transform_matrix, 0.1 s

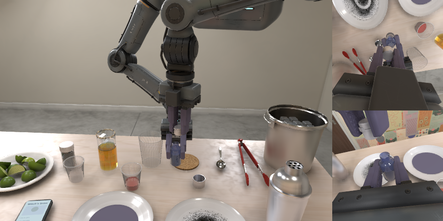R 419 -42 154, 91 33 -26, 34 -94 -2, 29. L 419 -33 235, 0 0 -100, -11 -99 0, 23. Base. Camera 987 182 545, -84 -37 -40, -41 91 0
right matrix: 0.256 0.338 0.906 0.419 0.068 -0.941 0.332 -0.042 0.964 -0.023 -0.264 0.154; gripper: 0.029
left matrix: 0.994 -0.105 -0.001 0.419 -0.105 -0.994 0.003 -0.033 -0.001 -0.003 -1.000 0.235; gripper: 0.023
base: 0.000 0.000 0.000

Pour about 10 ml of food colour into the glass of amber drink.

right matrix: 0.297 0.343 0.891 0.413 -0.003 -0.933 0.360 -0.066 0.955 -0.109 -0.277 0.157; gripper: 0.000
left matrix: 0.991 -0.131 -0.001 0.420 -0.131 -0.991 0.003 -0.027 -0.001 -0.003 -1.000 0.236; gripper: 0.000
